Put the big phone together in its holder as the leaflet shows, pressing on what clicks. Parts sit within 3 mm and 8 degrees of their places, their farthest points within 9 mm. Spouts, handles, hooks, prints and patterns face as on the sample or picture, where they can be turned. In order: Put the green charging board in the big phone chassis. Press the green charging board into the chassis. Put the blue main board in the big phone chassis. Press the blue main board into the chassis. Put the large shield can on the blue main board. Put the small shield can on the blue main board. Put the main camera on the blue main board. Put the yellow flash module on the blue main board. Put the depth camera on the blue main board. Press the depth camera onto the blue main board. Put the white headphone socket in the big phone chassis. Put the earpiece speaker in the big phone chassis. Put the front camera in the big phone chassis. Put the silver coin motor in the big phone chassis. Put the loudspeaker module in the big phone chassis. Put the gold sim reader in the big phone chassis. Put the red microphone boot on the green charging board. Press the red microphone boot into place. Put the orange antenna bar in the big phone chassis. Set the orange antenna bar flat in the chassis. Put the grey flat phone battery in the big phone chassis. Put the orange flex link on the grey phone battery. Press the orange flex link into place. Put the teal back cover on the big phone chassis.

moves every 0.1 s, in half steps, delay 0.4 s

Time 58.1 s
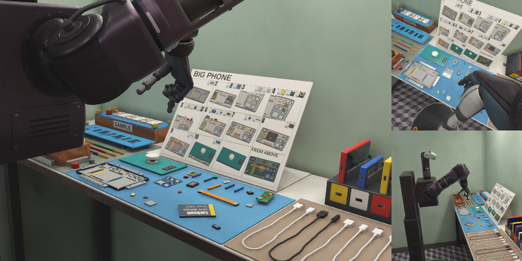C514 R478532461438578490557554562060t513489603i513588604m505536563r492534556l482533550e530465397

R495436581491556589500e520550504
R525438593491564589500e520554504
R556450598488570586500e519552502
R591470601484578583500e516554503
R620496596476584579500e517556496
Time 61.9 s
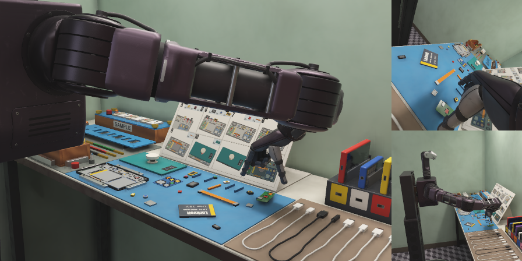C514 R541576466500600500413500550060t513489603i513588604m505536563r492534556l482533550e541520397

R512516517t500512497i500488494
R519528524t500512494i500488491
R522536526500500500500t500512488i500489488
R515534520t500511489i500490492
R505528509500500500500t501512493i501490496
R500516503t500507498i500499499
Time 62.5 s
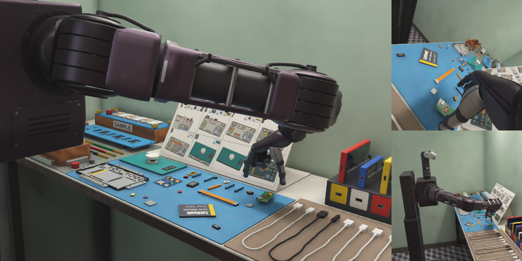C514 R542577468500600500413500550048t513497604i513579604m505536563r492534556l482533550e540521399

R498506499t501514496i503486495m500500498r500500498l500500498
R498502499t500503499i501495499m500500499r500500499l501500500
Rt501513495i502485494m500500498r500500498l500500499
R497500500t500497501i499505502m500500501r500500501l500500501
Rt500496501
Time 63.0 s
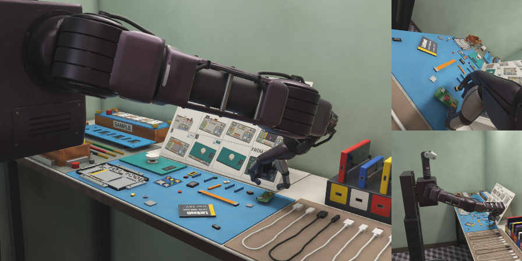C514 R545585472499600500413499550023t513514591i513564592m505536563r492534556l482533550e536525407

hold
hold
hold
hold
R493504496
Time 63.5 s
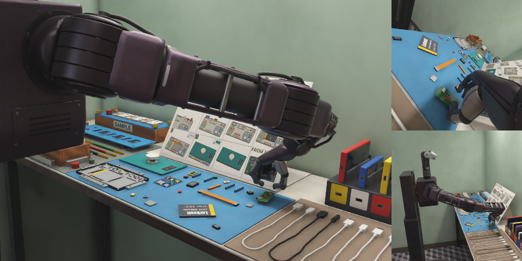C514 R545586472499600500413500550014t514521590i514558591m505536562r492534555l482533550e536526407

R488510495
R488516495
R493516496
R496512499
R496510499
R497506500
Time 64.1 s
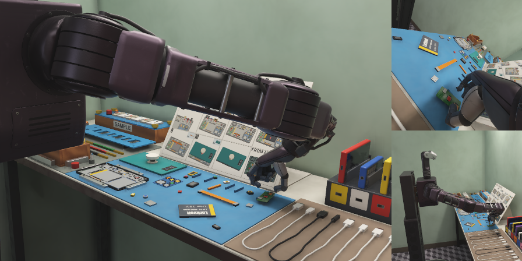C514 R545587471499600500413500550019t514518590i514561591m505536562r492534556l482533550e537526406

R497504500
hold
hold
hold
Rt500505500i500495500
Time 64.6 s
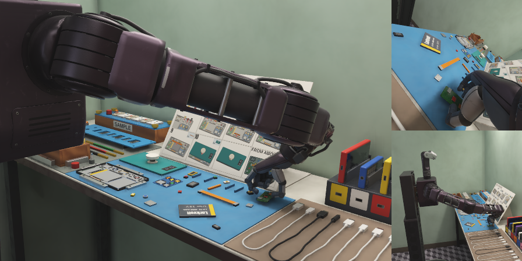C514 R544590471499600500413500550019t514518590i514561591m505536562r492534556l482533550e536528406

R498498499
Ri500495500
Rt501502500i501495500
Ri501495500
Rt500498500i500495500
Rt499496500i500495500
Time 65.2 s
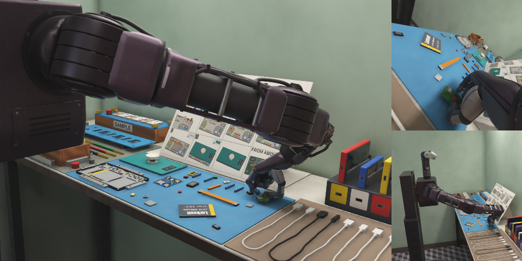C514 R544591471499600500413500550013t514522590i514557591m505536562r492534556l482533550e536528407

Ri500495500
Rt500498500i501495500
Ri500495500
Ri500495500
Ri500497500
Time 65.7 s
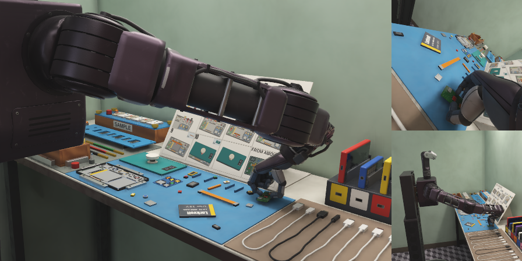C514 R544591471499600500413500550011t514520590i515551592m505536562r492534556l482533550e536528406

Rt500504499i500498498m500500499r500500499l500500499
Rt500505500i500497499m500501500r500499500l501500500
Rr500499500
Rt500504500m500500501r500500501
Rt500505500i500499500
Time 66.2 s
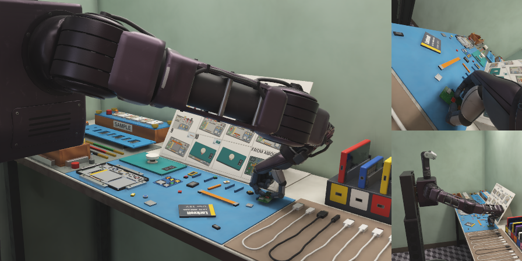C514 R544591471499600500413500550009t514519590i516545592m505536562r492534556l482533550e536528406

Rt500505500r500501500
Rt500505500
Rt500505500
Rt500505500
Rt500505500
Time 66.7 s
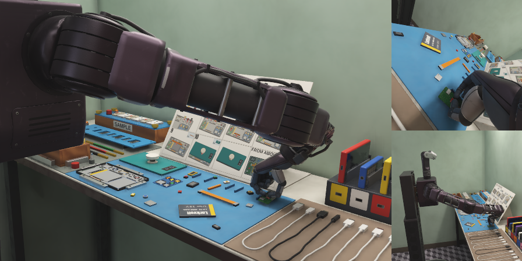C514 R544591471499600500413500550000t514527590i516542591m505536562r492534556l483533550e536528406

Rt500505500
Rt501501499i501498499
Rt501504497i501495497m500500498r500500498l500500498
Rt501502498i501497498
Rt500495500i499506500m500500499r500500499l500500499
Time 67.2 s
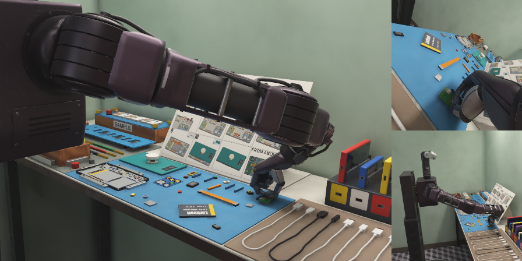C514 R544591471499600500413500550000t514533591i516543592m505536562r492534556l483533550e536528406

Rt500488500i498515500m500500501r500500501l500500501
Rt499485501i498518500
Ri498513500
Rt500494500l500500501
Rt500498499
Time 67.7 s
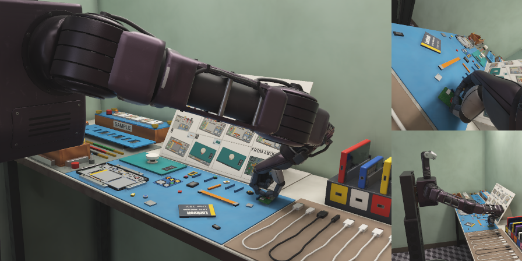C514 R544591471499600500413500550000t514531591i516545591m505536561r492534554l482533548e536528406

hold
R497494500
R497488500
R497484500
R498486499
R498490499
